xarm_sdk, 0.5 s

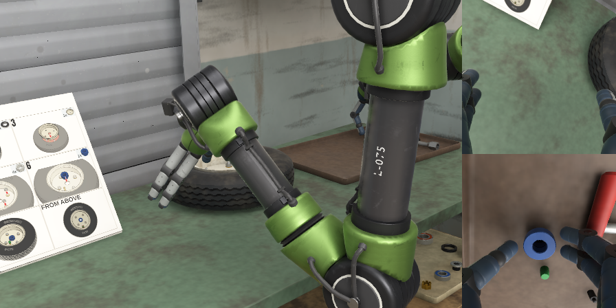R 704 -593 31, 0 0 -100, -97 -22 0, 47, tips 0 -33 145, 12 32 146, -12 32 146. L 509 219 152, 59 0 -81, 28 -94 20, 126, tips 0 76 145, 12 -74 147, -12 -74 146. Base. Camera -344 849 505, 72 -63 -29, -66 -75 -4
right.set_servo_cartesian([704.4, -593.1, 30.6, 179.9, 0.3, -77.2])
right.set_gripper_position(318)
right.move_thumb(0.0, -32.7, 145.0)
right.move_index(11.5, 31.7, 146.5)
right.move_middle(-11.5, 31.5, 146.4)
left.set_servo_cartesian([509.2, 218.9, 152.3, 166.4, -33.5, 24.1])
left.set_gripper_position(850)
left.move_thumb(0.0, 75.6, 145.2)
left.move_index(11.5, -73.9, 146.7)
left.move_middle(-11.5, -73.7, 146.4)
base.move(0.0, 0.0, 0.0)

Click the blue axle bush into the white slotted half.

right.set_servo_cartesian([704.6, -592.8, 29.8, 180.0, 0.3, -77.1])
right.set_gripper_position(160)
right.move_thumb(0.0, -20.7, 145.1)
right.move_index(11.5, 19.7, 146.5)
right.move_middle(-11.5, 19.5, 146.4)
left.set_servo_cartesian([509.3, 218.9, 152.2, 166.3, -33.4, 24.1])
left.move_thumb(0.0, 75.7, 144.9)
left.move_index(11.5, -73.6, 146.6)
left.move_middle(-11.5, -73.6, 146.7)
base.move(0.0, 0.2, 0.0)
